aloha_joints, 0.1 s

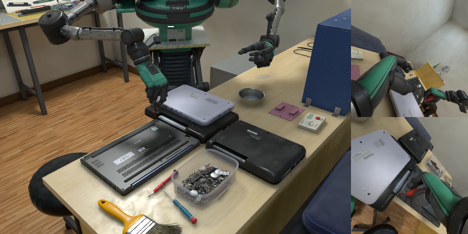R joints 61 55 -67 121 58 -67 16, 438 -118 89, -7 -15 -99, 69 70 -16, 9, tips 16 33 124, 24 58 125, 7 56 125, -10 43 56, -22 42 51. L joints -66 59 31 137 41 22 95, 362 211 207, 37 -93 -2, -93 -36 -3, 42, tips 15 -18 124, 23 -75 126, 6 -75 125, -10 -40 66, -21 -39 60. Torso joints 228. Base. Camera 1373 -137 584, -85 8 -51, 11 99 -2
[-1.153, 1.023, 0.543, 2.399, 0.717, 0.387, 1.654, 0.44, 0.015, -0.018, 0.124, 0.023, -0.075, 0.126, 0.006, -0.075, 0.125, -0.010, -0.040, 0.066, -0.021, -0.039, 0.060, 1.066, 0.968, -1.167, 2.116, 1.013, -1.169, 0.280, 0.10, 0.016, 0.033, 0.124, 0.024, 0.058, 0.125, 0.007, 0.056, 0.125, -0.010, 0.043, 0.056, -0.022, 0.042, 0.051, 0.228, 0.000, 0.000, 0.000]

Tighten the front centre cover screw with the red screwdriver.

[-1.148, 1.025, 0.541, 2.398, 0.719, 0.384, 1.653, 0.44, 0.015, -0.018, 0.125, 0.023, -0.075, 0.126, 0.006, -0.075, 0.125, -0.010, -0.041, 0.066, -0.021, -0.039, 0.060, 1.049, 0.958, -1.172, 2.119, 0.953, -1.191, 0.384, 0.01, 0.020, 0.054, 0.117, 0.022, 0.048, 0.122, 0.006, 0.050, 0.122, -0.010, 0.044, 0.056, -0.021, 0.042, 0.050, 0.228, 0.000, 0.000, 0.000]
